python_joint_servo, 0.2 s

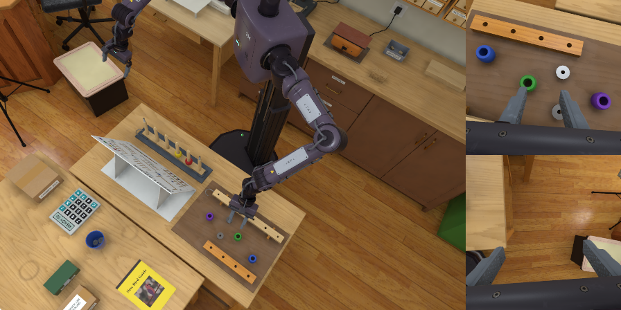R joints 96 44 -108 80 -62 -7 -92, 633 -282 1112, 34 -3 -94, 57 -79 24, 110. L joints 74 97 -120 103 -19 -28 -53, 361 568 964, 38 34 -86, 66 -75 0, 45. Torso joints 923. Base. Camera 641 887 2326, -25 -40 -88, -92 38 9
right.servo_j([1.682, 0.776, -1.889, 1.404, -1.084, -0.116, -1.603])
right.gripper.move(0.110)
left.servo_j([1.285, 1.686, -2.099, 1.806, -0.339, -0.496, -0.931])
left.gripper.move(0.045)
torso.move(0.923)
base.move(0.000, 0.000, 0.000)

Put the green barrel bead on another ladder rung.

left.servo_j([1.256, 1.662, -2.105, 1.699, -0.282, -0.428, -0.942])
